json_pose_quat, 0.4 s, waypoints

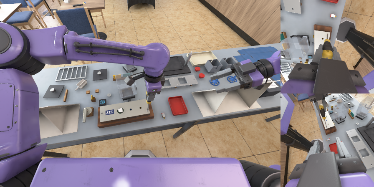R 400 -315 322, 0 82 -57, 100 0 0, 56. L 385 -44 258, 0 1 -100, -99 -13 0, 31. Base. Head 0 57. Camera 120 0 682, 54 0 -84, 0 -100 0
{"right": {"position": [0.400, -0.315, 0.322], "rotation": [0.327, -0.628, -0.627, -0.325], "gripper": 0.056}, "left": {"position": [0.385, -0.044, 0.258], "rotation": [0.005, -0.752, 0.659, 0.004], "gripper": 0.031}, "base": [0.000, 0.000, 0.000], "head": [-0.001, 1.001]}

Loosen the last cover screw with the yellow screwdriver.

{"right": {"rotation": [0.325, -0.630, -0.627, -0.324]}, "left": {"rotation": [0.006, -0.310, 0.951, 0.001], "gripper": 0.022}, "base": [0.000, 0.000, 0.001], "head": [0.002, 0.986]}
